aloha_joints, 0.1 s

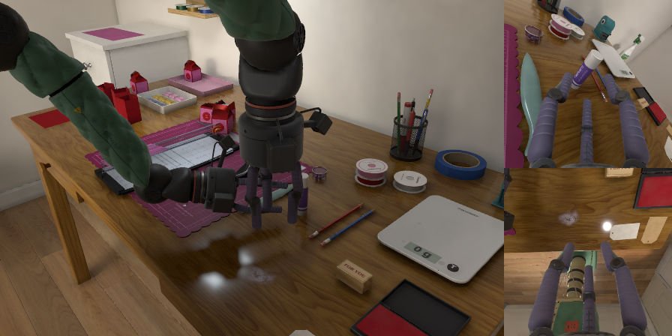R joints -4 57 -13 93 152 -47 -7, 612 -137 169, 0 0 -100, 50 -86 0, 45. L joints 8 75 18 62 135 49 60, 771 20 60, 82 -53 -21, -12 -52 85, 52. Torso joints 261. Camera 278 -498 509, 56 68 -48, 76 -65 -4
[0.141, 1.315, 0.312, 1.089, 2.348, 0.862, 1.049, 0.51, -0.068, 1.000, -0.225, 1.622, 2.661, -0.822, -0.116, 0.44, 0.261]

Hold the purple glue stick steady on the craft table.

[0.118, 1.434, 0.250, 0.961, 2.328, 0.809, 1.113, 0.51, -0.068, 1.000, -0.225, 1.622, 2.661, -0.823, -0.116, 0.44, 0.261]
